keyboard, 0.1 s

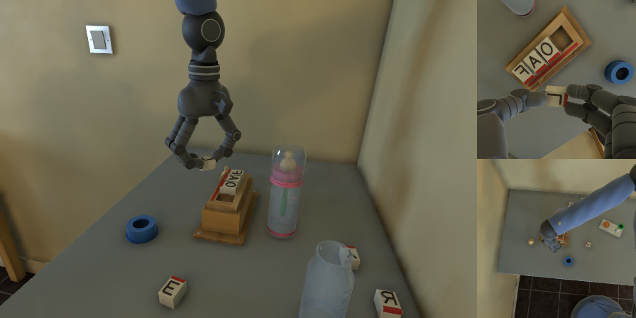R -65 255 549, -1 100 2, -83 0 -55, 27, tips 0 -26 158, 15 24 159, -15 23 159. Base. Camera 365, 1 41 91, 100 -3 0

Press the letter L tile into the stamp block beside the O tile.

> d9 r5 s16 e8 x15
